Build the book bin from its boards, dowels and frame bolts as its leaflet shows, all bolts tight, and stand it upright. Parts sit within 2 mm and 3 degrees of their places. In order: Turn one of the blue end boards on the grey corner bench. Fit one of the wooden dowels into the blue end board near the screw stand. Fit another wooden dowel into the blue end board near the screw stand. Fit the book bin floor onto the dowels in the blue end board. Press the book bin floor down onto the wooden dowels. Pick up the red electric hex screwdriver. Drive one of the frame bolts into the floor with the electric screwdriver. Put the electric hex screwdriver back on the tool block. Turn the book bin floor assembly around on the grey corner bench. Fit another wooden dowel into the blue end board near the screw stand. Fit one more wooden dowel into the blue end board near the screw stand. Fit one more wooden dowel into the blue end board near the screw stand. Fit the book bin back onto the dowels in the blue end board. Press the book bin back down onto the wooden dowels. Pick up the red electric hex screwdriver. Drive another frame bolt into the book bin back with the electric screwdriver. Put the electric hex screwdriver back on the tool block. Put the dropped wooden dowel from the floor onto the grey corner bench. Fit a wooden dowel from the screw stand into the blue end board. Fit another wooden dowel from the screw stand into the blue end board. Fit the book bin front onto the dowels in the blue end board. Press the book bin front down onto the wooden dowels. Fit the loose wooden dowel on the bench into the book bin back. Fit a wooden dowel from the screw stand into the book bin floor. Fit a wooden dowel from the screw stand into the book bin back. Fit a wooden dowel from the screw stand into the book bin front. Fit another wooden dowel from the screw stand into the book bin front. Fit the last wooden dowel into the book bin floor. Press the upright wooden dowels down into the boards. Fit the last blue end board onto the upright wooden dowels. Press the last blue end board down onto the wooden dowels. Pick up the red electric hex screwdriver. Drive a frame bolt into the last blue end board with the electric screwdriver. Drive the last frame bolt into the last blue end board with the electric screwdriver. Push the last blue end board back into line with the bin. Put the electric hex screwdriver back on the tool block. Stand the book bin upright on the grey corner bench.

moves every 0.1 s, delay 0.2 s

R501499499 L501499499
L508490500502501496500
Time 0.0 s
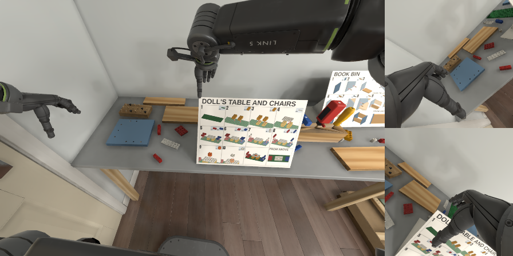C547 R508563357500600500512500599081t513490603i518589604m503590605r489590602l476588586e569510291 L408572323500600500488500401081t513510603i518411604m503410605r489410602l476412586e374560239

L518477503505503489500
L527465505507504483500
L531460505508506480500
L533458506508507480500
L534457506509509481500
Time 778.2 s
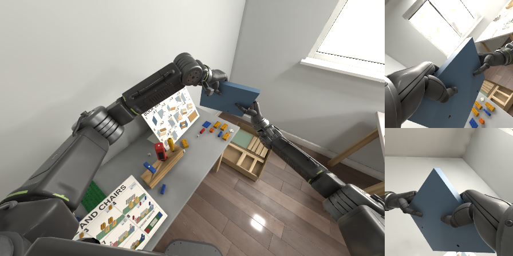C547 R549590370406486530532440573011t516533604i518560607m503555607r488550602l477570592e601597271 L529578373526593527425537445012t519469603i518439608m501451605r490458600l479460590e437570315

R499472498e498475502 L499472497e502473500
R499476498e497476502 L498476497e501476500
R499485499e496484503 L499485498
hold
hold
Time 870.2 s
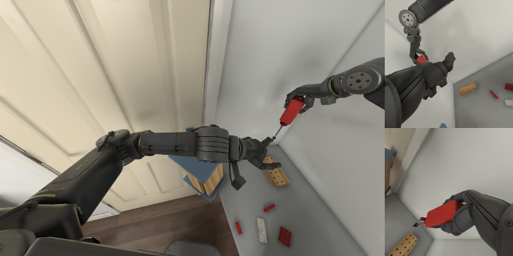C547 R595580352512599508459497591037t509519604i527565608m509572608r488559604l477556592e625548258 L547595303530595505413530461000t562427557i518465553m499425565r492469549l483469546e445587310

R489480499
R495492499500498500500
hold
hold
hold
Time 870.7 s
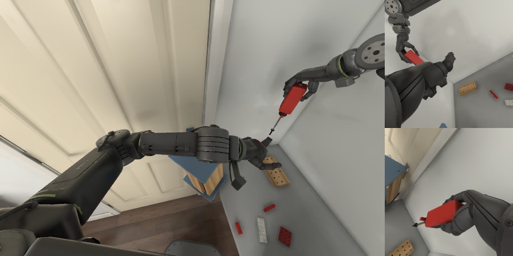C547 R589569353510599509445497584037t509519604i527565608m509572608r488559604l477556592e623543261 L547596303530595505413530461000t562427557i518465553m499425565r492469549l483469546e445587310

hold
Lt504513513i499504522m502506520r500499528l500501522
Lt500528527i500485546m504507537r498466552l496483543
Lt485544538i500457548m503500535r496461548l492462544
Lt459556536i501455531m502491520r498452526l495451524
Lt451552523i500464509m502488506r500472505l500458500
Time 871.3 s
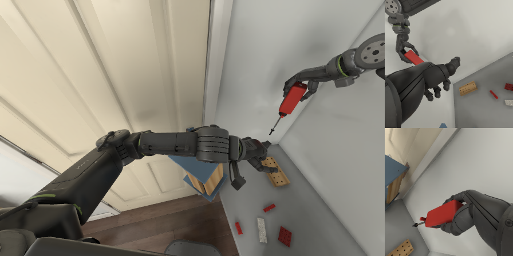C547 R589569353510599509445498584037t509519604i527565608m509572608r488559604l477556592e622543261 L547596303530595505413530461000t565444575i517464587m501429593r490459590l478467578e445587310

Lt463540508i500479500m501486502r501481501l501476493
Lm501490501r500489500l500488495
Lt493512498r500493499
Li500497499r500494499l500497498
B498499498
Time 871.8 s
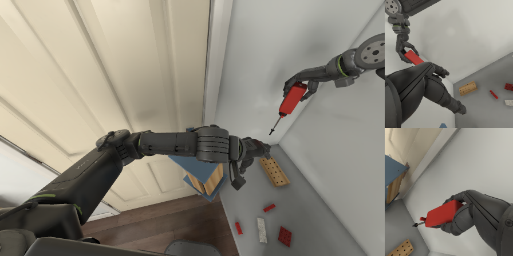C547 R589569353510599509445498584037t509519604i527565608m509572608r488559604l477556592e622543261 L547596303530595505413530461081t515507604i518413605m503412605r489415603l476414587e445587310

B490495491
R499498497 B478489480
B466484469
B456480460
B449476454
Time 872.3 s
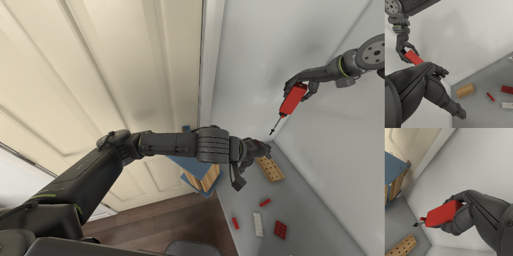C548 R590570351510599509445498584037t509519604i527565608m509572608r488559604l477556592e624543258 L548596302531595504413530461081t513511603i518411604m503411605r489410602l477415587e447587306

B446475451
B446476452
B451478456
B458480462
B469485471
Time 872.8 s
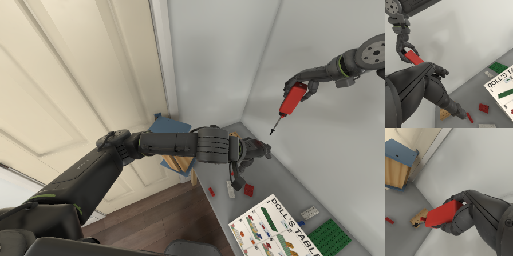C547 R589569353510599510445497584037t509519604i527565608m509572608r488559604l477556592e619543267 L547595303530595505413530461081t513511603i518411604m503411605r489410602l477415587e441587313

B481491482
hold
hold
hold
hold
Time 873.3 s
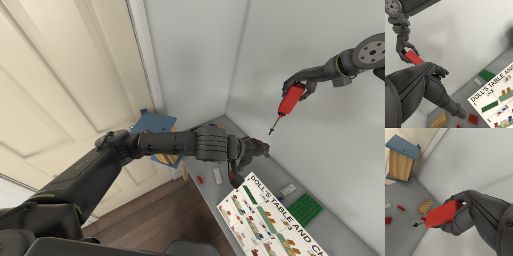C547 R589569354510599510445497584037t509519604i527565608m509572608r488559604l477556592e621543265 L546595304530595505413530461081t513511603i518411604m503411605r489410602l477415587e443588312

hold
hold
hold
hold
hold
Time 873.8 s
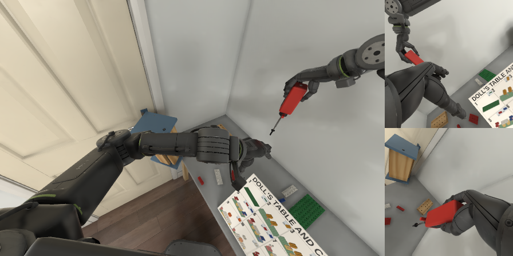C547 R590569352510599510445497584037t509519604i527565608m509572608r488559604l477556592e622543261 L547595303530595505413530461081t513511603i518411604m503411605r489410602l477415587e445587310

hold
hold
hold
L504489506500498493500
L507479517500495486500
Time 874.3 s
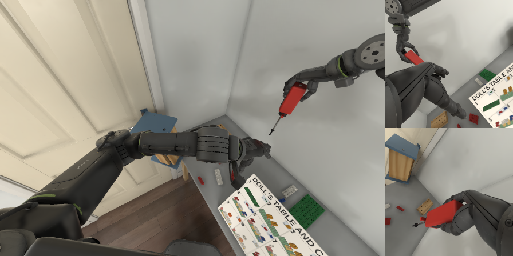C547 R589570352510599509445498584037t509519604i527565608m509572608r488559604l477556592e623543261 L547596303530595505413530461081t513511603i518411604m503411605r489410602l477415587e445587309

L508472527499494481500
L506470531500493479500
L503470533500493479500
L499470534501492479500
L496470535501492479500
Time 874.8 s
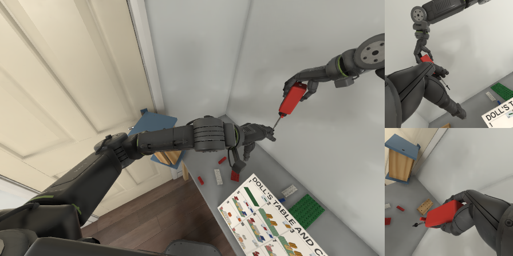C547 R589570353510599509445498584037t509519604i527565608m509572608r488559604l477556592e622543261 L551586312550586507424547455081t513511603i518411604m503411605r489410602l477415587e443590308

L492471537502491479500
L487472538503491479500
L483473541504490479500
L478475542505490479500
L474477542505489480500
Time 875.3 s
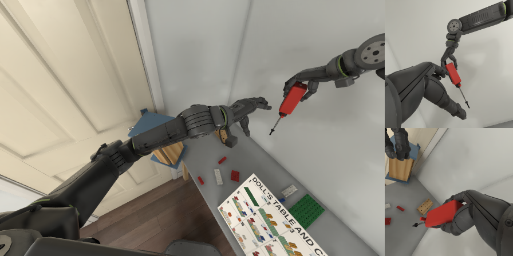C547 R589569353510599509445497584037t509519604i527565608m509572608r488559604l477556592e622543261 L550573329572568516448568448081t513511603i518411604m503411605r489410602l477415587e440595305

L468479542506489481500
L466481540506489483500
L474487527505492488500
hold
L495498503
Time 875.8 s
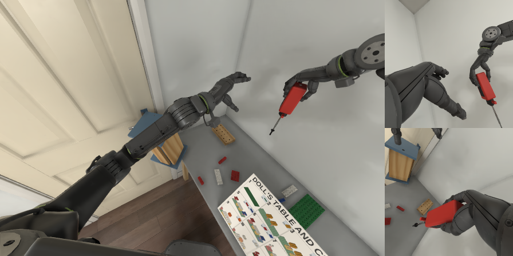C547 R589569353510599509445497584037t509519604i527565608m509572608r488559604l477556592e623543261 L539563348584544532477582448081t513511603i518411604m503411605r489410602l477415587e436602299

L498499500
hold
L495498501501499499500
L482494511504496494500
L467490523507492490500
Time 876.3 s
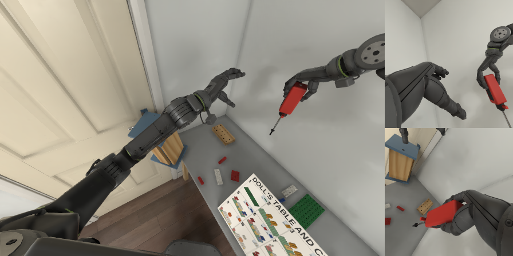C547 R590570353510599509445497584037t509519604i527565608m509572608r488559604l477556592e622543261 L537562350584541535481584449081t513511603i518411604m503411605r489410602l477415587e436603298

L455490530509489487500
L449492532510488487500
L446496531510488489500
L445500529511488490500
L443504525511488492500
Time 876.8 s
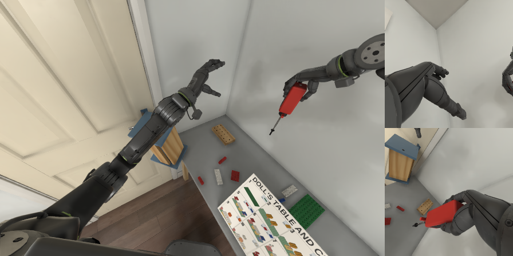C547 R589569353510599509445498584037t509519604i527565608m509572608r488559604l477556592e623543261 L521558361584524549499590457081t513511603i518411604m503411605r489410602l477415587e434608293

L441507521511488493500
L440510518511488495500
L439512514511488496500
L439515510511488498500
L439518507511488499500
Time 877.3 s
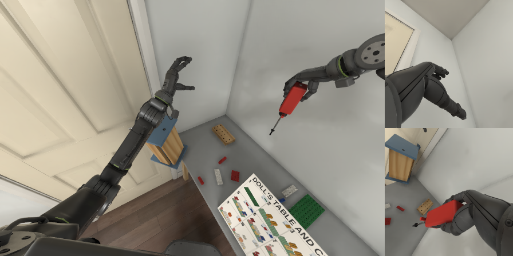C547 R590570353510599509445497584037t509519604i527565608m509572608r488559604l477556592e623543261 L497560372576506565515595474081t513511603i518411604m503411605r489410602l477415587e429613285

L439520503511489501500
L440523499511490503500e485506479
L442525495510491505500
L443527491510491506500
L444529488509492507500
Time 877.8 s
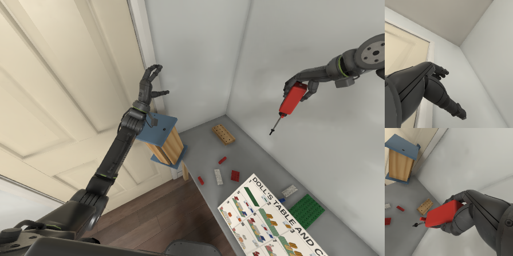C547 R590569353510599509445497584037t509519604i527565608m509572608r488559604l477556592e623543261 L470568375564495577516598493081t513511603i518411604m503411605r489410602l477415587e422617275

L446531485508492508500
L448532481507494509500
L450533478506494510500
L451533475505495512500
L453534473504496512500
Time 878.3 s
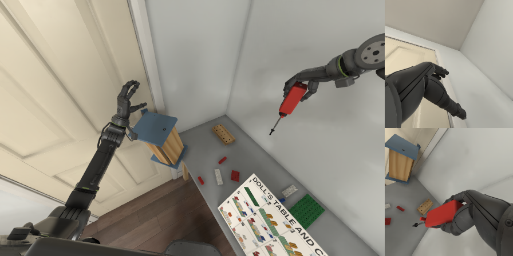C547 R590569353510599509445498584037t509519604i527565608m509572608r488559604l477556592e623543261 L447582369556493583504600506081t513511603i518411604m503411605r489410602l477415587e414617264

L455534470503498513500
L458534468502498512500
L464530470501499511500
L470526474500500510500
L477520479499500508500
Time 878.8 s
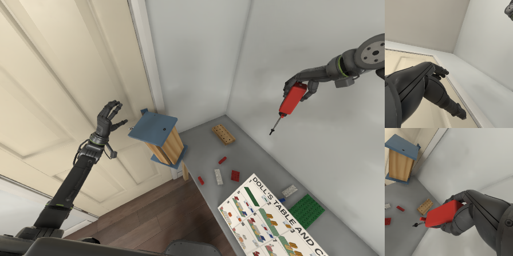C547 R590569353510599509445498584037t509519604i527565608m509572608r488559604l477556592e623543261 L427597357552498585486598511081t513511603i518411604m503411605r489410602l477415587e403614252

L483515484499500506500
L490509489
hold
hold
hold
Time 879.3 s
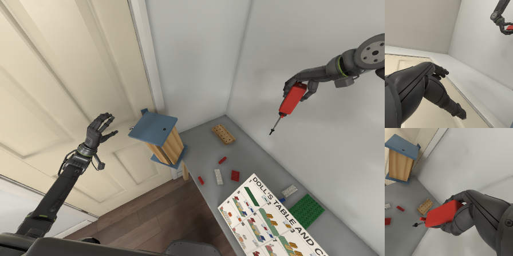C547 R590569353510599509445498584037t509519604i527565608m509572608r488559604l477556592e623543262 L419604351552504585476597510081t513511603i518411604m503411605r489410602l477415587e399611245

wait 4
L501500499
hold
hold
L500499498
hold
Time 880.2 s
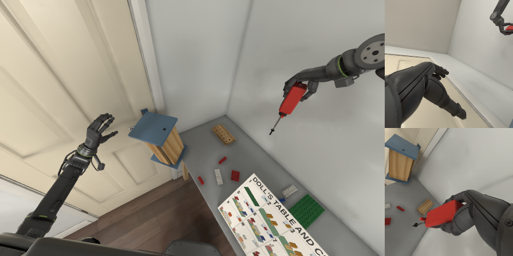C547 R590569353510599509445498584037t509519604i527565608m509572608r488559604l477556592e623543262 L419605350552504585476597510081t513511603i518411604m503411605r489410602l477415587e398611245

hold
R499502498e499503502 L499502498e502505502
R499508498e499509502 L499508499e502510502
R500515499e499516502 L500516499e501518502
R500521499e499522502 L500523499e500523502
R500528499e500527501 L500529499e501527502
R499530498e500528501 L500531499e502528503
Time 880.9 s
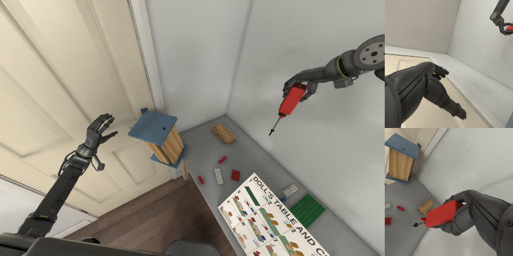C547 R590570353510599509445498584037t509519604i527565608m509572608r488559604l477556592e623543262 L419605350552504585476597510081t513511603i518411604m503411605r489410602l477415587e399611245

R499528498e500528501 L500529498e502527502
R500525498e499526501 L500526498e501526502
R500524498e499525502 L499525498e500525501
R500523498e499524502 L499524498e500525501
R499522499e499524502 L500524499e500525501
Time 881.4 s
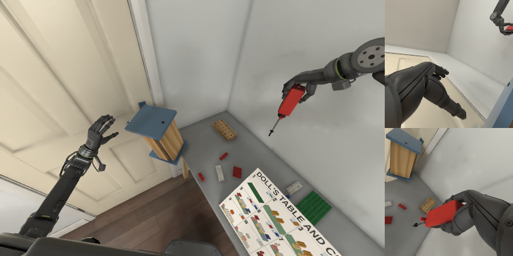C547 R590571353510599509445498584037t509519604i527565608m509572608r488559604l477556592e623544261 L419606350552504585476597510081t513511603i518411604m503411605r489410602l477415587e399612245

R499522499e499525502 L500524499e500525501
R499523499e499525502 L500524499e500525502
R500524498e499525501 L500524499e500525501
R500523498e499525501 L500524498e500526501
R500524498e499526501 L500525498e500526501
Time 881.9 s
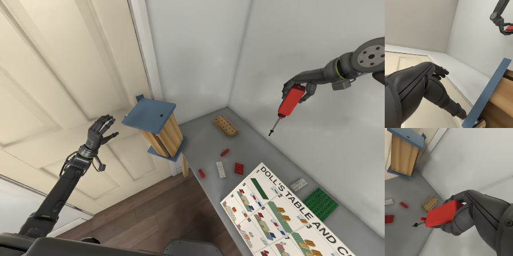C547 R590571353510599509445498584037t509519604i527565608m509572608r488559604l477556592e623544262 L419606350552504585476597510081t513511603i518411604m503411605r489410602l477415587e399611246

R500523498e499525502 L499525498e500526501
R499520499e499524502 L499521499e499525501
R499514499e498520502 L499515499e498521500
L500508499
R500501498
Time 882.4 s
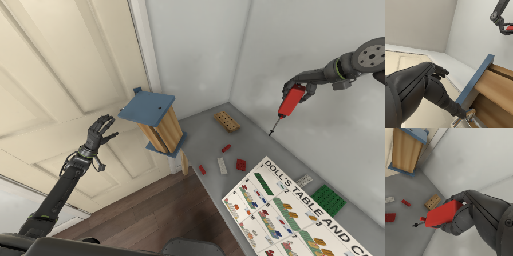C547 R590571353510599509445498584037t509519604i527565608m509572608r488559604l477556592e623545262 L419606350552504585476597510081t513511603i518411604m503411605r489410602l477415587e399613245

hold
hold
hold
hold
L505495507
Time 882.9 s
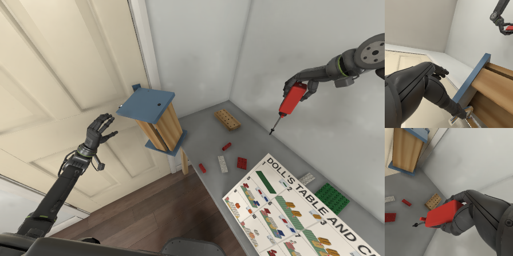C547 R590569353510599509445498584037t509519604i527565608m509572608r488559604l477556592e623543262 L419605350552504585476597510081t513511603i518411604m503411605r489410602l477415587e399611245

L509491516
L513489521
L514490523
L513491521
L512493520
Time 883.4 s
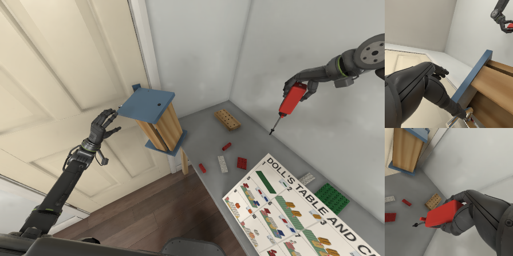C547 R590569353510599509445498584037t509519604i527565608m509572608r488559604l477556592e623543262 L422603355552504585476597510081t513511603i518411604m503411605r489410602l477415587e400611249

L511496518
L511498516
L511499515
L510499515
L509500514
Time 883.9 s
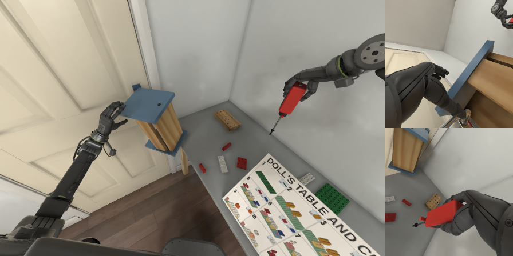C547 R590570353510599509445498584037t509519604i527565608m509572608r488559604l477556592e623543262 L428600365552504585476597510081t513511603i518411604m503411605r489410602l477415587e402612258

L508500512
L507500510
L506499508
L505500506
L504500505
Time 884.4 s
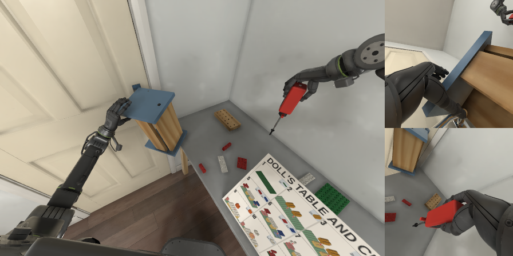C547 R590570353510599509445498584037t509519604i527565608m509572608r488559604l477556592e623543262 L431600370552504585476597510081t513511603i518411604m503411605r489410602l477415587e405612264

L502500503
hold
hold
hold
Lt502483501i500501500m500513500r500509501l500510504
Lt503474503i500510503m500518501r500518503l498506503
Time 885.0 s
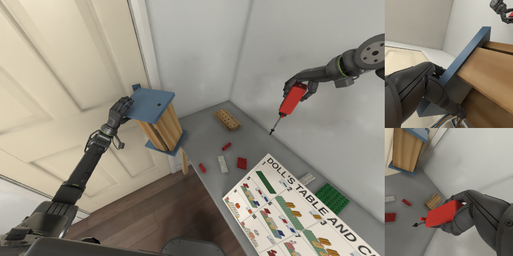C547 R590570353510599509445498584037t509519604i527565608m509572608r488559604l477556592e623543262 L433601373552504585476597510081t513511603i518411604m503411605r489410602l477415587e407612266

Lt504462502i501518504m499515502r498518502
Lt504464496i501518503m499511502r498518500
Lt504466492i500518501m499511501r499516499l499499499
Lt504466485i500513500m500512500r501514499
Lt503466482i499511499m501513499r501512499
